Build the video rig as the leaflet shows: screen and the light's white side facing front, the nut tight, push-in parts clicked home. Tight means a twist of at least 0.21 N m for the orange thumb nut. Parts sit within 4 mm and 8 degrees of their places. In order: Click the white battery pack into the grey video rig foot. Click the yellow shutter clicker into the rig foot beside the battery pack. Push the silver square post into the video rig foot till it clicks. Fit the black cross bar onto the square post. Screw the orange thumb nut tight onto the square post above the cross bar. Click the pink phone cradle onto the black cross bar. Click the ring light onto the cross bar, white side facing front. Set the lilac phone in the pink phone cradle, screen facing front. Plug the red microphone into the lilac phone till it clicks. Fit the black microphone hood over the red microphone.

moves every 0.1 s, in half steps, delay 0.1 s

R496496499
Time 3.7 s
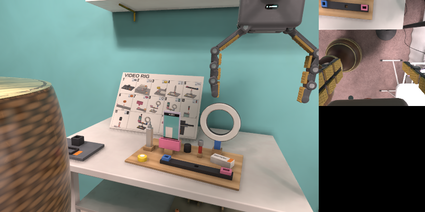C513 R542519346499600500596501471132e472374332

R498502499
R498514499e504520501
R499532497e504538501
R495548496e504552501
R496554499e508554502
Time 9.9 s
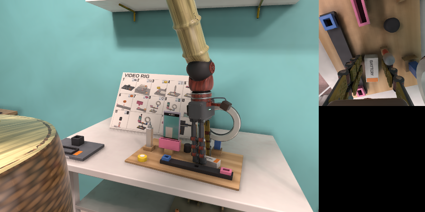C513 R537577414509599493560500580040e483424377

hold
hold
hold
hold
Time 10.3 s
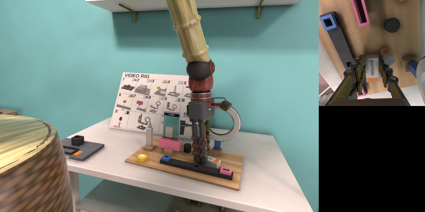C513 R537577414509599493560500580031e483424377

R496492499
R490476497
R480458492
R453444481
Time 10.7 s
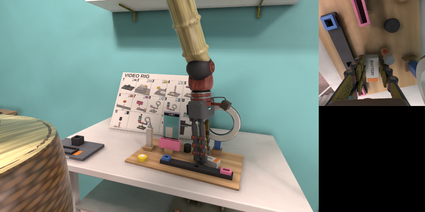C513 R536575413509599493560500580031e481420376

R427446473
R406452471
R398462472
R392472483
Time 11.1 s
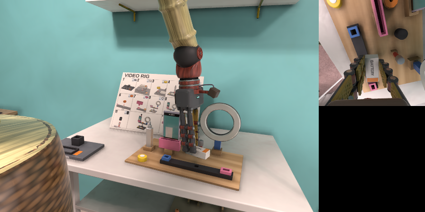C513 R521565408510599494560499580031e470409371

R389480495
R388486511
R387492519
R389496526
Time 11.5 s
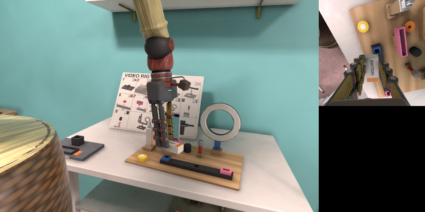C513 R500562408510599493560499580031e457403371

R389500528
R389502533
R389502533501498503500
R390504531501490504500
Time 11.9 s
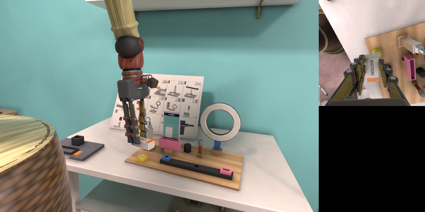C513 R478562414510599493560499580031e445402375

R389506528501478503500
R390506531501470503500
R391506529499464502500
R389506526499466502500
